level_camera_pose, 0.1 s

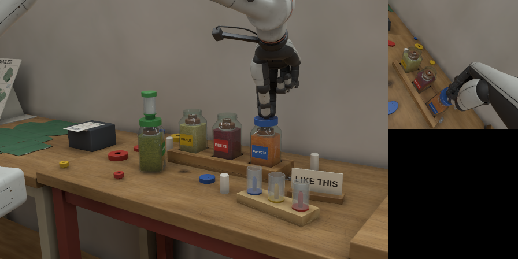R 172 223 1085, 3 100 8, 23 -9 97, 0, tips 22 59 176, 34 72 178, 9 72 177, -14 57 93, -30 56 84. Base. Camera 393, -1 24 97, 100 3 0
R543556521503600508523491597000t500500500i500500500m500500500r500500500l500500500 B500500500

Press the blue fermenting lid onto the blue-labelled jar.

R542562521503600508523491597001t505542478i494479490m498480488r500500496l501501496
